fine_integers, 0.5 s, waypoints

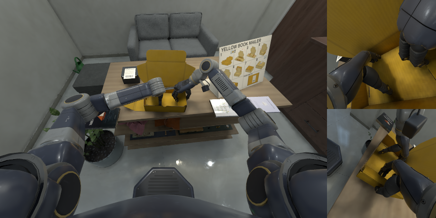R 541 -111 43, 1 -6 -100, 1 100 -6, 38, tips 15 20 124, 23 71 125, 6 73 124, -10 40 63, -21 40 57. L 561 28 17, -2 -1 -100, -99 -13 2, 96, tips 15 13 123, 21 -107 124, 3 -106 124, -13 -108 121, -28 -105 102. Base. Head 0 54. Camera 101 0 553, 58 0 -81, 0 -100 0
54116,-11088,4285,190,31308,-966,3759,1472,1960,12409,2347,7135,12509,582,7302,12374,-973,4049,6260,-2145,3996,5724,56070,2816,1694,23438,-20645,-139,9600,1515,1321,12264,2120,-10742,12357,299,-10588,12385,-1277,-10779,12113,-2780,-10544,10152,0,0,0,-2,9511

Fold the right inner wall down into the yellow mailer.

54088,-10494,4720,132,31357,-708,2703,1429,1929,12443,2329,7182,12507,589,7339,12426,-975,4051,6237,-2163,3997,5756,56117,2832,-53,23049,-20378,-904,9600,1520,1307,12300,2113,-10736,12359,491,-10925,12573,-1291,-10830,12146,-2768,-10554,10169,4,-3,-1,1,9506
